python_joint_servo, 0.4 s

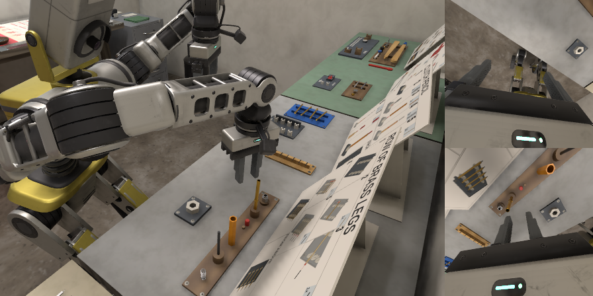R joints 122 13 -114 79 -57 82 -77, 474 -40 124, 0 0 -100, -71 -70 0, 30. L joints 133 50 -93 118 129 -103 72, 305 178 219, 0 0 -100, 0 -100 0, 110. Torso joints 260. Base. Camera 553 -541 562, -21 78 -59, 96 28 2
right.servo_j([2.123, 0.227, -1.986, 1.380, -0.986, 1.438, -1.348])
right.gripper.move(0.030)
left.servo_j([2.314, 0.871, -1.624, 2.058, 2.245, -1.791, 1.251])
left.gripper.move(0.110)
torso.move(0.260)
base.move(0.000, 0.000, 0.000)

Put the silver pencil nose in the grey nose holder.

right.servo_j([2.021, 0.089, -2.044, 1.196, -0.990, 1.380, -1.110])
